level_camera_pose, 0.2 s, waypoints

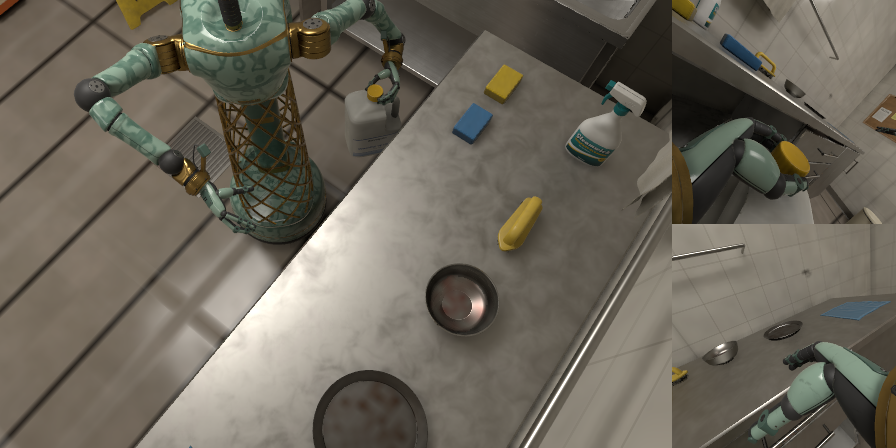R -206 1152 498, 88 46 9, 8 3 -100, 81, tips 13 -9 104, 18 87 105, 4 88 106. L 103 1344 942, -75 10 -66, -66 -1 75, 37, tips 14 -13 105, 19 -64 105, 3 -62 105. Camera 2188, -1 93 37, 100 1 0
R449788375588546509508503400081t500500500i500500500m500500500 L526836485425510434434499575037t500500500i500500500m500500500

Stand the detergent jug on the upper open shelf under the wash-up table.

R449793375i500501500m499500500 L526841485425510434434499575022t507458483i498529490m501512496
